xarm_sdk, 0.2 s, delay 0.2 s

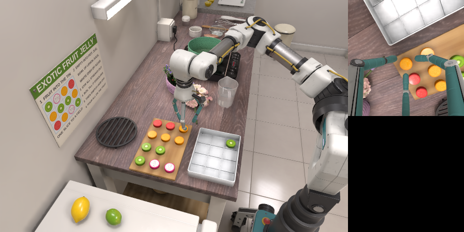R 555 -41 76, -5 -5 -100, 75 65 -7, 48, tips 0 -30 199, 26 15 200, -27 15 200. Base. Camera 303 640 808, 30 -66 -69, -91 -41 0
arm.set_servo_cartesian([555.3, -41.2, 76.0, -176.1, 0.1, 130.9])
arm.set_gripper_position(232)
arm.move_thumb(0.0, -30.3, 199.3)
arm.move_index(26.2, 15.0, 199.7)
arm.move_middle(-26.5, 14.8, 199.8)
base.move(0.0, 0.0, 0.0)

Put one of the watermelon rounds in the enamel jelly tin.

arm.set_servo_cartesian([631.2, -41.4, 48.2, -180.1, 0.5, 128.2])
arm.set_gripper_position(231)
arm.move_thumb(0.0, -30.3, 199.2)
arm.move_index(25.7, 15.1, 199.6)
arm.move_middle(-26.6, 14.9, 199.8)
